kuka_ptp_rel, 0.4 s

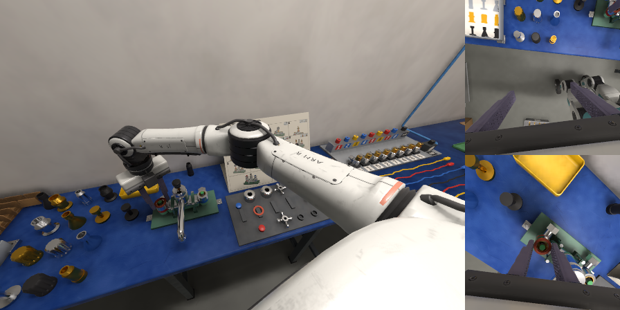R joints 83 -3 -92 51 -95 85 -141, 547 25 92, 0 0 -100, 27 -96 0, 40. L joints 111 80 -81 122 -70 113 -134, 320 360 311, 0 0 -100, 0 -100 0, 128. Torso joints 373. Base. Head -30 40. Camera 144 -42 572, 66 -38 -64, -50 -87 0

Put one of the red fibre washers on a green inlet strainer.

R: PTP_REL {A1 -0.12, A2 -0.06, A3 -0.06, A4 -0.14, A5 -0.07, A6 -0.14, A7 -0.06}
R: GRIP(56.4)
